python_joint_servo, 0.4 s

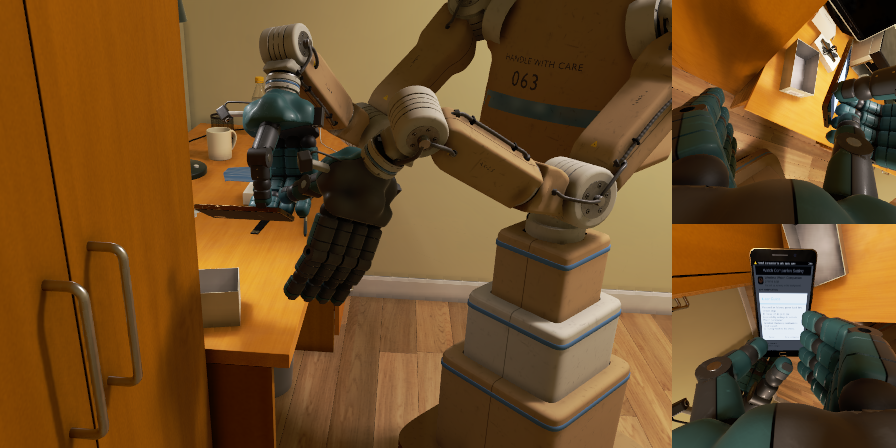R joints 42 15 95 -145 104 -11, 653 -145 233, 37 35 -86, -72 -47 -51, 47, tips 0 -38 180, 43 35 184, 14 35 184, -14 35 184, -43 35 184. L joints 45 -2 79 33 -91 101, 663 -40 197, 28 -58 -77, -30 -81 51, 156, tips 0 97 180, 43 -93 183, 14 -93 183, -14 -93 183, -43 -93 183. Torso joints 509. Camera 1195 684 589, -59 -72 -38, -78 63 1
right.servo_j([0.727, 0.264, 1.652, -2.530, 1.813, -0.198])
right.gripper.move(0.047)
right.move_thumb(0.000, -0.038, 0.180)
right.move_index(0.043, 0.035, 0.184)
right.move_middle(0.014, 0.035, 0.184)
right.move_ring(-0.014, 0.035, 0.184)
right.move_little(-0.043, 0.035, 0.184)
left.servo_j([0.791, -0.035, 1.378, 0.569, -1.594, 1.764])
left.gripper.move(0.156)
left.move_thumb(0.000, 0.097, 0.180)
left.move_index(0.043, -0.093, 0.183)
left.move_middle(0.014, -0.093, 0.183)
left.move_ring(-0.014, -0.093, 0.183)
left.move_little(-0.043, -0.093, 0.183)
torso.move(0.509)

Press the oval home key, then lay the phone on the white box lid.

right.servo_j([0.727, 0.263, 1.654, -2.532, 1.813, -0.199])
right.gripper.move(0.032)
right.move_thumb(0.000, -0.011, 0.171)
right.move_index(0.043, 0.021, 0.181)
right.move_middle(0.014, 0.021, 0.181)
right.move_ring(-0.014, 0.021, 0.181)
right.move_little(-0.043, 0.021, 0.181)
left.servo_j([0.792, -0.028, 1.354, 0.576, -1.576, 1.750])
left.move_thumb(0.000, 0.097, 0.181)
